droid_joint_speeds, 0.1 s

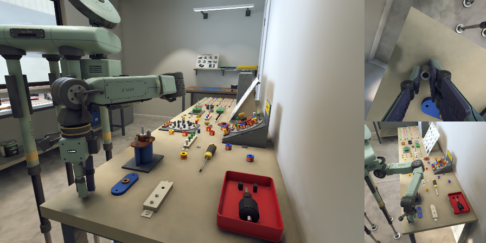R joints 35 103 88 98 77 90 39, 271 -515 27, 0 0 -100, -13 99 0, 14. Torso joints 617. Base. Camera 509 -975 331, 3 96 -26, 100 -3 1

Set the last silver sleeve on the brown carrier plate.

[-0.03, 0.10, -0.12, -0.04, -0.12, 0.11, 0.03, 0.92, 0.000, 0.000, 0.000, 0.00]
